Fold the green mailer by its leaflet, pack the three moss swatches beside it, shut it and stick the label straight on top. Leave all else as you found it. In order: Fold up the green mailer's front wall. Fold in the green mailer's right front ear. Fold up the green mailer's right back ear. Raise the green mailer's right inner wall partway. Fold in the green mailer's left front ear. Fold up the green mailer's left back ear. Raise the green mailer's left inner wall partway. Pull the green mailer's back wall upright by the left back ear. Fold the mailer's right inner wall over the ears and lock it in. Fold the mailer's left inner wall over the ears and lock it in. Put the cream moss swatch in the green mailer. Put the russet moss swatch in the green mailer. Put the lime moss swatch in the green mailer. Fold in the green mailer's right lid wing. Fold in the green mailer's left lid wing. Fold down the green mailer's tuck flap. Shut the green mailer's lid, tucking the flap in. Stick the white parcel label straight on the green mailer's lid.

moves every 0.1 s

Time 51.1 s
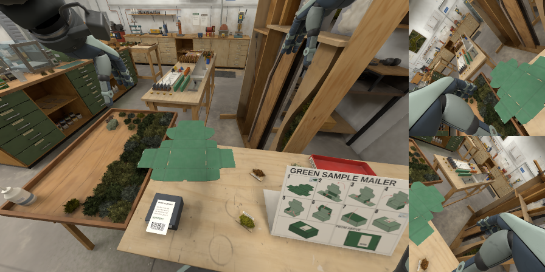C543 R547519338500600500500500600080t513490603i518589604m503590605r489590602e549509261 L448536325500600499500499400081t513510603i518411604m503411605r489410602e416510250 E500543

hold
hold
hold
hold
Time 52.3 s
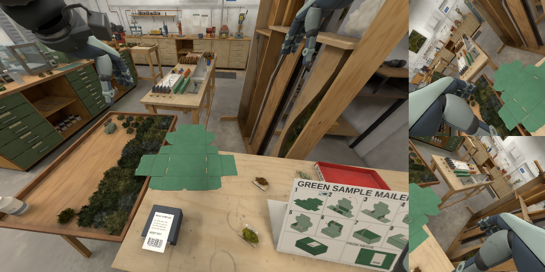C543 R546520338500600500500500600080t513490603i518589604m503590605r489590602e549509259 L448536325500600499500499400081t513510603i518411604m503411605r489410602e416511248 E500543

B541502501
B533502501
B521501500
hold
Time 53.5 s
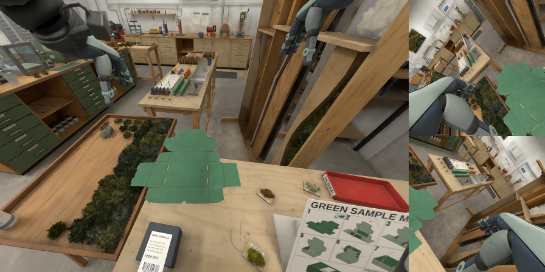C543 R546520338500600500500500600080t513490603i518589604m503590605r489590602e549509260 L448536324500600499500499400081t513510603i518411604m503411605r489410602e416510249 E500543

hold
hold
Rm500498500
Ri498500500m500483498r500489501
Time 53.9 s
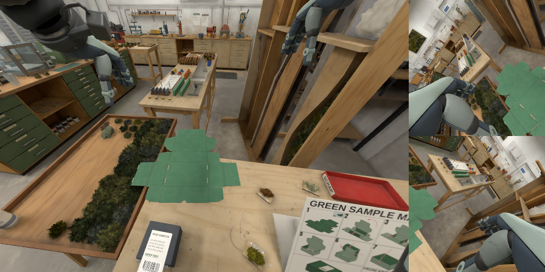C543 R547520338500600500500500600080t513490603i518589604m503588605r489590602e549509261 L448536325500600499500499400081t513510603i518411604m503411605r489410602e416510250 E500543

Ri496500500m500460486r500467495
Ri496500500m501453466r501449473
Ri497500500m502467462r502457459
Rm502487472r502479460
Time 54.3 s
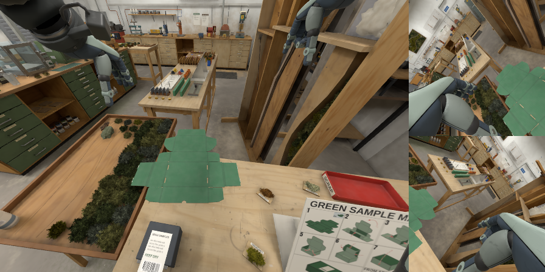C543 R546519338500600500500500600061t513490603i513589604m505538570r491535570e549509261 L448536325500600499500499400081t513510603i518411604m503411605r489410602e416510250 E500543

Rm501497488
Rr500500492
Rr500500498
R500501499500500499500m500500499
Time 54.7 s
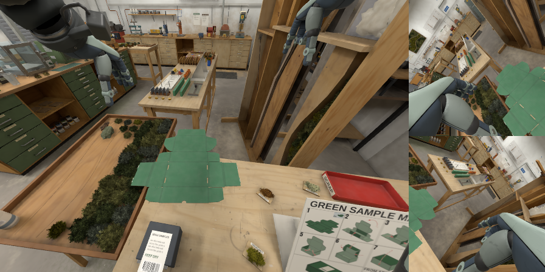C543 R547520338500600500500500600060t513489603i513589604m505536563r492534556e549509261 L448536325500600499500499400081t513510603i518411604m503411605r489410602e416510249 E500543

R498505501499499497500
R495512506499497493500
R491520513498494487500
R486527518498491483500
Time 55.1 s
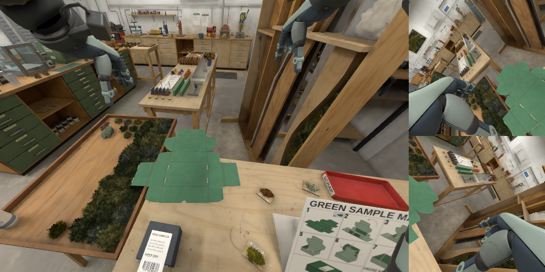C543 R544526342514599498494503600061t513489603i513589604m505537562r492534556e547510263 L448536325500600499500499400081t513510603i518411604m503411605r489410602e416510250 E500543

R480534522497488479500
R474540525498485475500
R466546526500481473500
R457551525502476473500
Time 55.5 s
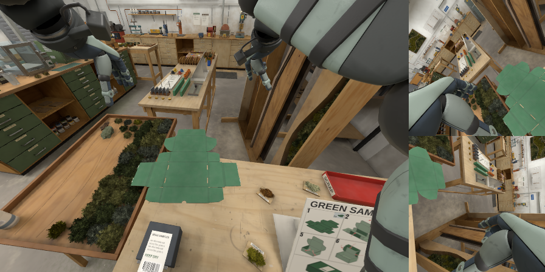C543 R533543353548587504472511596061t513489603i513589604m505537562r492534556e542513267 L448536325500600499500499400081t513510603i518411604m503411605r489410602e416510249 E500543

R446556522503472473500e483512516
R436560517505468475500e481514518
R431567513506467480500e482517520
R433576507507470489500
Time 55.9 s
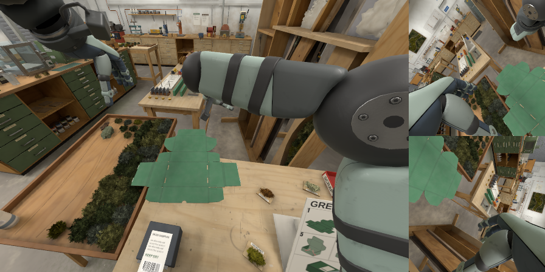C543 R507570362565567536438520576061t513489603i513589604m505537562r492534556e535518274 L448536325500600499500499400081t513510603i518411604m503411605r489410602e416510249 E500543

R444590501506477500500
R459601493503485512500e495525528
R469606480499490521500e497527528
R474601464494493526500e499528526
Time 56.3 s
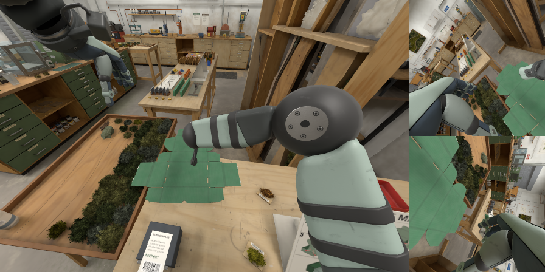C543 R488613356543576549421505561061t513489603i513589604m505537562r492534556e531528285 L448536325500600499500499400081t513510603i518411604m503411605r489410602e416510249 E500543

R478591450490496528500e499529523
R482576442487500529500e499528520
R486562438485503527500e499526518
R491548441484505525500e500524515
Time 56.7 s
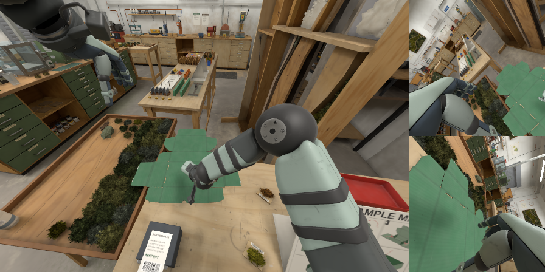C543 R479644332509594532424486563061t513489603i513589604m505537562r492534556e530539293 L448536324500600499500499400081t513510603i518411604m503411605r489410602e416511249 E500543

R495535448485506521500e500521512
R499524457488506517500e501517509
R500515467491505513500e500513507
R500509478494504508500e499508504
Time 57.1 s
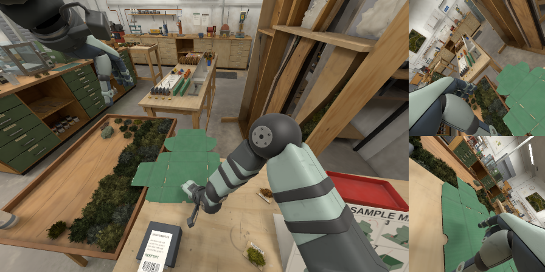C543 R478653315489598516433480572061t513489603i513589604m505537562r492534556e530547297 L448536325500600499500499400081t513510603i518411604m503411605r489410602e416511249 E500543

R501503489496502503500
hold
R501499500500500500500
hold
hold
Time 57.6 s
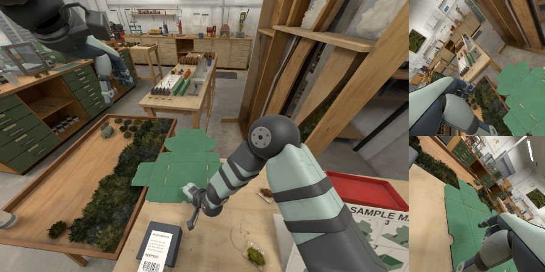C543 R478654314487598514435481573061t513489603i513589604m505537562r492534556e530547298 L448536325500600499500499400081t513510603i518411604m503411605r489410602e416510249 E500543

hold
hold
R501498498
hold
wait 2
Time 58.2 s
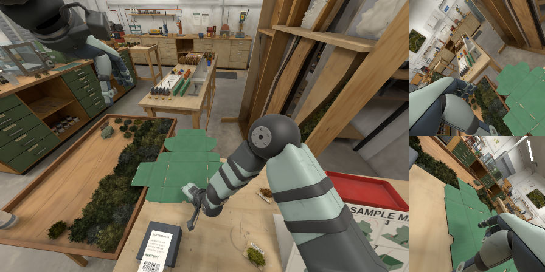C543 R478654313488598514435481573061t513489603i513589604m505537562r492534556e530547298 L448536325500600499500499400081t513510603i518411604m503411605r489410602e416510249 E500543

R501500499t500503501i500497501e505503503 L504520506500505500500t500497501i500503501m500503500r500504500
Rt500507501i500494501e508505505 L507541514500511500500t500496501i500505501m500505500r500505500
R500500500500500501500t500509499i500491498 L507551518500514500500t500495501m500505500r500505500
R500500500t500510494i500490493 L507551519500514500500t500495500i500505500m500505500r500505500
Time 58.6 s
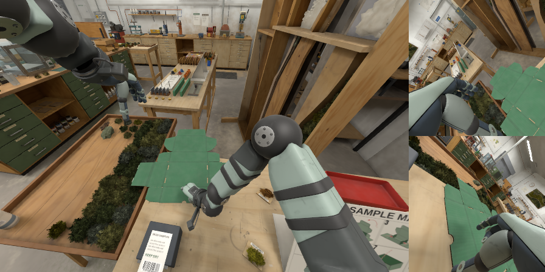C543 R478654314487598514435481573047t513498604i513580604m505537562r492534556e532549299 L450552331499600499484499401077t513506604i518416605m503415605r490415602e408516255 E500543

Rt500510489i500490489 L508550517500513500500t500495501i500502500m500501500
Rt500510488i500491489 L509549516500513500500t500483501i500509501m500505500
Rt500510491i500491493 L509549516501513501500t500499500i500501500m500502500
Rt500504498i499500500 L508551516501514501500t500492500i500505500m500503500
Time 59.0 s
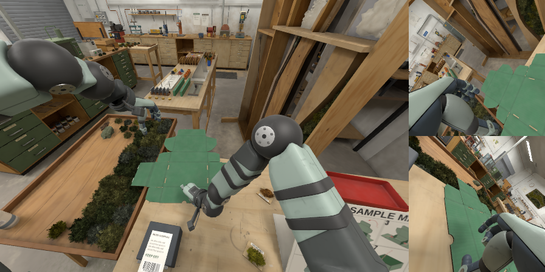C543 R478654313487598514435481573028t513511591i513567592m505537562r492534556e532549299 L454574338498600499466499406064t513497605i518422606m503419605r490418602e401525263 E500543

Rt500506499i500495499m500500499r500500499 L507550517500514500500t500507499i500497499m499500500
Rt500502499i500498499m499500500 L507550518500513500500m500499500
Rt500504498m500500501 L507550517500513500500m500499500
Rt500502499i500498499m500500501 L508550516500513500500
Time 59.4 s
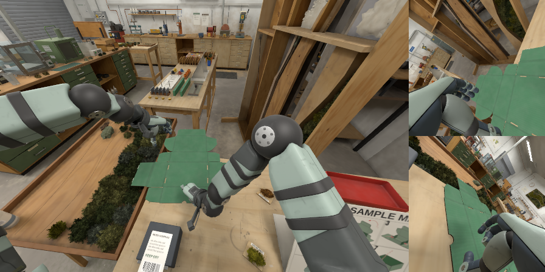C543 R478654313487598514435481573024t513515590i513565592m505537562r492534555e532549299 L456595346498600499448498415070t513501605i518420605m503419605r490418602e399533273 E500543

Rt500505499i501492498m500500499 L508549517500513500500
Rt500499500i500499500m500500499r500500501 L508549517501514501500
Rt501500500i500498500 L507549517501514501500
Ri500503501m500500501 L507550517500513500500
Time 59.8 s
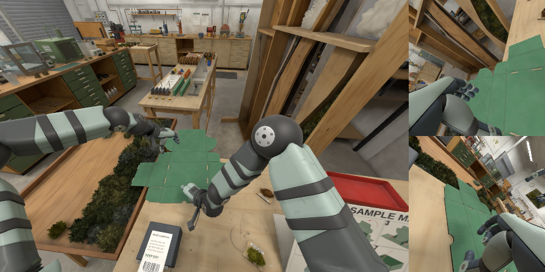C543 R478654313487598514435481573021t514516590i514562591m505537562r492534556e532549299 L459616353498600499432498427070t513502605i518420605m503419605r490418602e401543283 E500543

L507550517500513500500
L507550516500513501500
L506545514501513501500
L506540512501513500500
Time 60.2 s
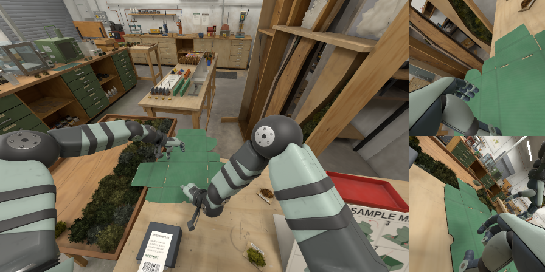C543 R478654313487598514435481573021t514516590i514564591m505537563r492534556e532548298 L462637360497600500419497441070t513502605i518420605m503419605r490418602e407554293 E500543

L505532507500509500500
L504526501500505499500
L504523496501503498500
L503521493501504498500
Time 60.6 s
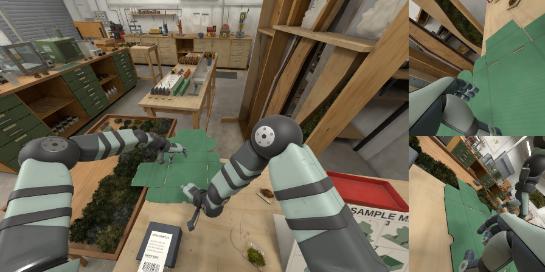C543 R478654313487598514435481573021t514516590i514564591m505537563r492534556e532548298 L463648361499600500414499448070t513502605i518420605m503419605r490418602e410562297 E500543

L502513494500503498500
L501504497
L501500498500500500500
hold
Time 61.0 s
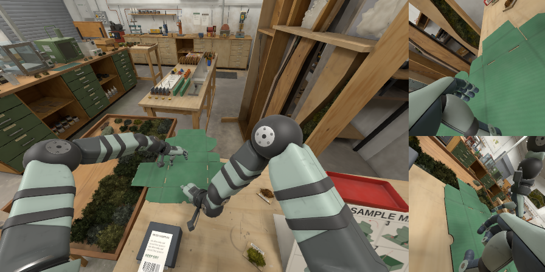C543 R478654313487598514435481573021t514516590i514564591m505537563r492534556e532548298 L464651360500600500413500450070t513502605i518420605m503419605r490418602e409564298 E500543

R502502498 L502501499
R506515498 L504511501
R511527497500501500500 L507523503
R509521498 L509529505500501500500e514526510
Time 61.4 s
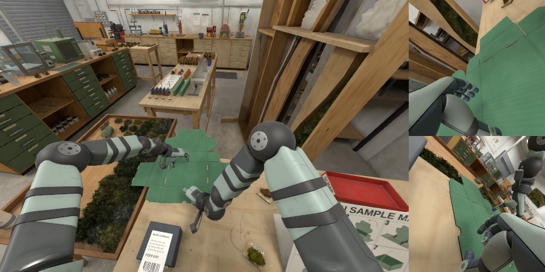C543 R481661313487598514435481574021t514516590i514564591m505537563r492534556e532554301 L465657361500600500413500450070t513502605i518420605m503419605r490418602e412568300 E500543

R504508499 L509529505e513525508
L505523501e508520505
L502516496e504514503
L499517494e503513503
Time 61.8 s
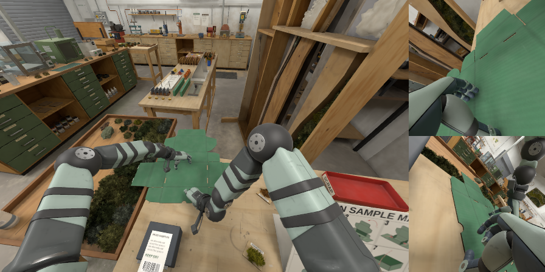C543 R481662313487598514435481574021t514516590i514564591m505537563r492534556e532556302 L468664363501600501413502451070t511503604i518420605m503420605r490418602e415575302 E500543

L498522493e504514502
L497523490e500513500
L496523487m501496501e496511499
L496523484t504497501e494511498
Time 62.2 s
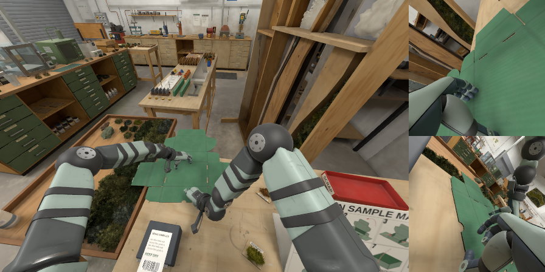C543 R480662314487598514435481574021t514516590i514564591m505537563r492534556e531556303 L468663363500600502413501451072t508504604i517419605m502420604r490418602e415575303 E500543

L495522482m502497502e492511497
Lt508497501
L495522486t512498502i501501501m503499502
Lt514499502m503501502
